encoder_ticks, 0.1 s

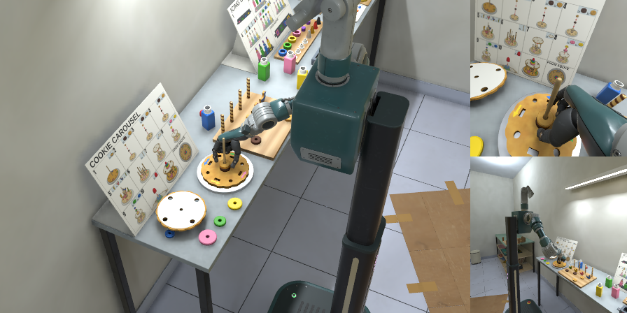R joints -3 48 -36 105 22 -31 57, 422 -155 53, 2 42 -91, 100 -5 0, 30, tips 15 15 125, 15 77 126, 6 44 68, -10 41 59, -22 40 54. Torso joints 869. Base. Camera -202 1114 1530, 29 -63 -72, -92 -40 -2
2009,2598,1643,3243,2303,1699,2700,30,15,15,125,15,77,126,6,44,68,-10,41,59,-22,40,54,869,0,0,2048

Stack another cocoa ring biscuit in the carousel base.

2008,2599,1644,3244,2304,1699,2700,31,15,15,125,15,78,126,6,43,72,-10,41,65,-22,40,57,869,0,0,2048
